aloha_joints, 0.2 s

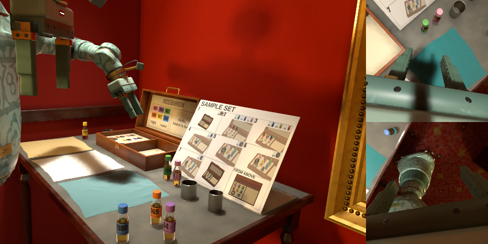R joints 115 55 -89 127 -111 119 -147, 352 -213 1159, 0 0 -100, 0 -100 0, 110. L joints 82 82 -86 136 -142 75 26, 416 310 1030, 49 -10 -87, -23 -97 -2, 51. Torso joints 376. Base. Camera 557 -681 1200, 2 98 -19, 100 -1 5
[1.433, 1.429, -1.508, 2.378, -2.473, 1.317, 0.452, 0.46, 2.002, 0.952, -1.549, 2.218, -1.937, 2.080, -2.559, 1.00, 0.376, 0.000, 0.000, 0.000]

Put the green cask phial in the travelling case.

[1.420, 1.439, -1.507, 2.377, -2.489, 1.307, 0.510, 0.46, 2.002, 0.952, -1.549, 2.218, -1.937, 2.080, -2.559, 1.00, 0.376, 0.000, 0.000, 0.000]
